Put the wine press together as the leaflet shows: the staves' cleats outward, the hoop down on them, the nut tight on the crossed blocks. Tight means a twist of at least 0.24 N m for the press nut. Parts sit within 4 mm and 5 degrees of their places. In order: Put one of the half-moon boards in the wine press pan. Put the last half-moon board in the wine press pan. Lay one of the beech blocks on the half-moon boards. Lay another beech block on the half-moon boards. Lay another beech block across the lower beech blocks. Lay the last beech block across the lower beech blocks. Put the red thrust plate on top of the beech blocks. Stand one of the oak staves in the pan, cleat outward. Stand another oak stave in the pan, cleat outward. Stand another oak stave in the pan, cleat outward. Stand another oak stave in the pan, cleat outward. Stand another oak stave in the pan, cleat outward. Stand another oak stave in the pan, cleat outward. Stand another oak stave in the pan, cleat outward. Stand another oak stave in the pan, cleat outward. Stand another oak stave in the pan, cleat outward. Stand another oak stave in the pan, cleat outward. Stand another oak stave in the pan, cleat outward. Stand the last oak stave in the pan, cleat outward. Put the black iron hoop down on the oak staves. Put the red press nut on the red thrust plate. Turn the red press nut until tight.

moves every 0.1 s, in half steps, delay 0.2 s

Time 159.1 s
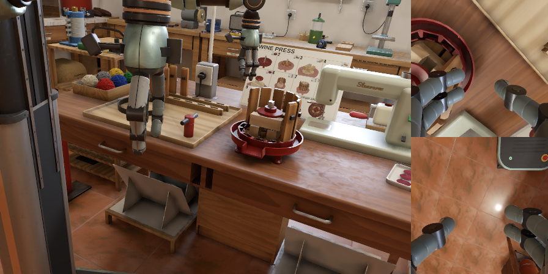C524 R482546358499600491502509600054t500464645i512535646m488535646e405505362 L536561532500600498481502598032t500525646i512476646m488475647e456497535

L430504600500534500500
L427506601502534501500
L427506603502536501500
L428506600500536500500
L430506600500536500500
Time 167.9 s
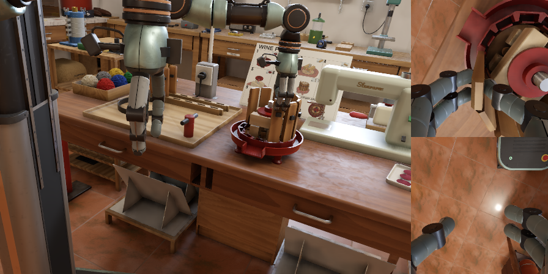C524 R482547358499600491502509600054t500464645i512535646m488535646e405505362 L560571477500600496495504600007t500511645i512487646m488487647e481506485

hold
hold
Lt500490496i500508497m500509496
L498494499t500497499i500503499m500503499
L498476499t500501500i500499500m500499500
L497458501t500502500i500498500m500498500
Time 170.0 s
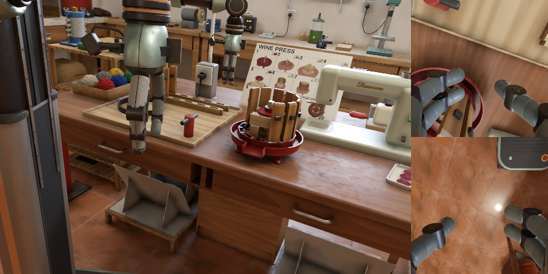C524 R482546358499600491502509600054t500464645i512535646m488535646e405505362 L525567532499600497519503598033t500525646i512476647m488476647e447495539

hold
hold
L498498499
B499500500
B492503498
B478507495
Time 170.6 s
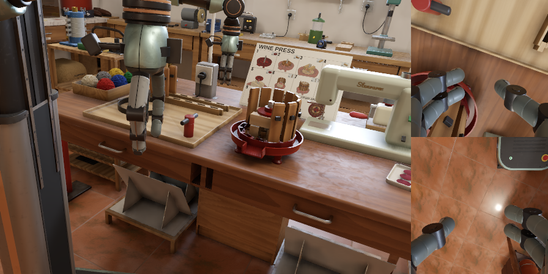C524 R482546358499600491502509600054t500464645i512535646m488535646e405505362 L524568534500600498519502598033t500525646i512476647m488476647e447494540

B463512493
B452516491
B449517490
B450516490
B459514492
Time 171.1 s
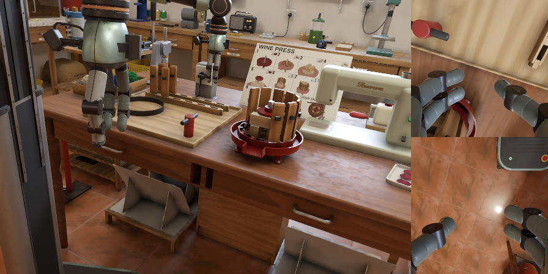C524 R460546364499600491505509599054t500464645i512535646m488535646e383505371 L508567539500600498522502598033t500525646i512476647m488476647e430493548

B473509495
B489504498
hold
hold
hold
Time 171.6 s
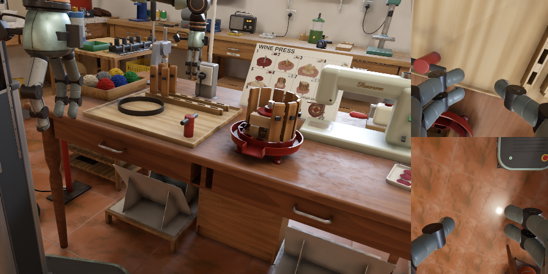C524 R447546369499600491506509599054t500464645i512535646m488535646e371505376 L497568543500600497523503597033t500525646i512476647m488476647e421494552

hold
hold
hold
hold
hold
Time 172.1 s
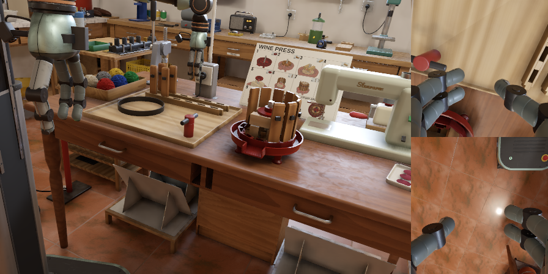C524 R448546369499600491506509599054t500464645i512535646m488535646e371505376 L498567543500600498523502597033t500525646i512476647m488476647e421493552

hold
L489496513
L473496535
L454500562500504500500
L442502583500510500500
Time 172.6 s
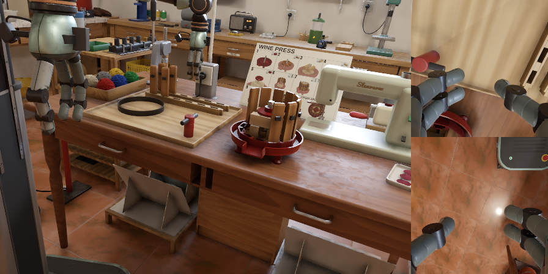C524 R448547368499600491506509599054t500464645i512535646m488535646e371505376 L496567546499600498523502597033t500525646i512476647m488476647e419490556

L438504597501514498500
L435504604503516499500
L434502608502518501500
L436498607502520501500
L441496604501518498500
